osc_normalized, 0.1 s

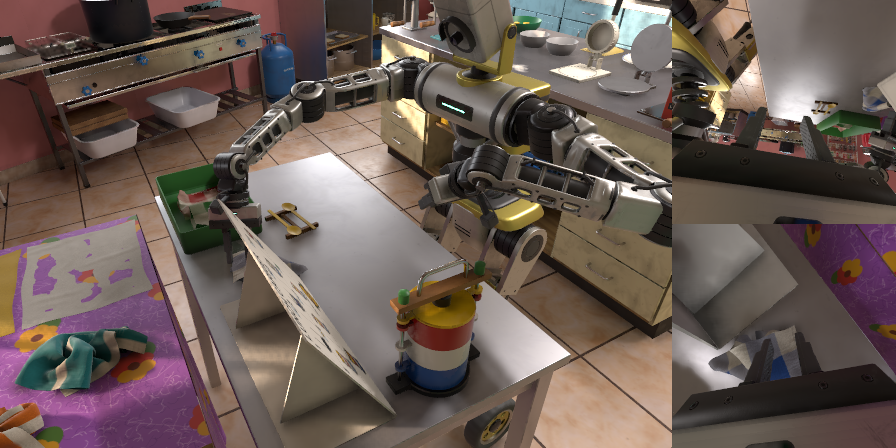R 642 -100 65, 19 33 -93, 86 -51 0, 31. L 279 140 207, -13 -70 -71, 98 -18 0, 48. Base. Camera 920 800 757, -43 -71 -56, -84 53 -4

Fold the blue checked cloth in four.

[0.001, 0.003, -0.044, -0.013, -0.005, 0.014, 0.44, 0.000, 0.000, 0.000, 0.000, 0.000, 0.000, 0.12, 0.000, 0.000, 0.000]
